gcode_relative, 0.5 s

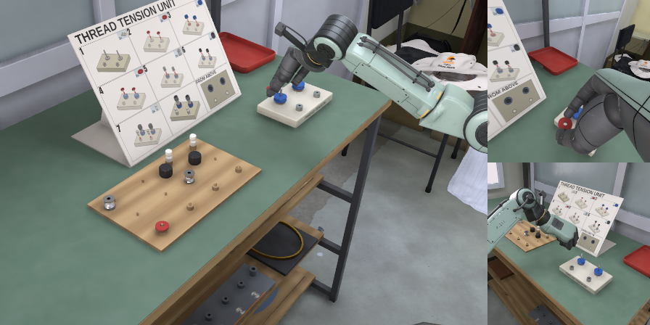R 648 72 108, 43 22 -88, 44 -90 -1, 11, tips 20 34 148, 21 75 150, 8 53 87, -13 49 77. Camera 4 1029 721, 48 -64 -59, -77 -63 6

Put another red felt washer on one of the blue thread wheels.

G91 G1 X17.3 Y-64.2 Z-9.8 A0.4 B-0.1 C-4.7 S8.5
